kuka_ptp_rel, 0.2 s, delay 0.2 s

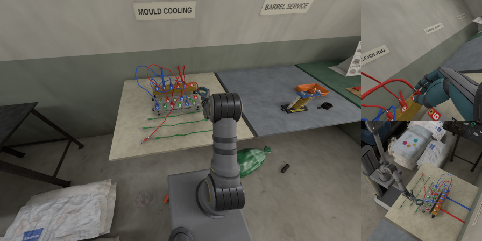R joints 4 38 -10 110 -9 -57 93, 648 -68 177, 84 54 -10, 54 -83 9, 8, tips 9 28 104, 19 48 105, 3 48 105. Torso joints 559. Base. Head -9 52. Camera 13 146 675, 62 -9 -78, -15 -99 0

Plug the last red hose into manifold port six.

PTP_REL {A1 0.36, A2 7.88, A3 0.94, A4 -14.48, A5 0.81, A6 6.68, A7 -0.20}
GRIP(0.0)
SET_thumb({thumb_x 1.0, thumb_y 0.1, thumb_z -0.2})
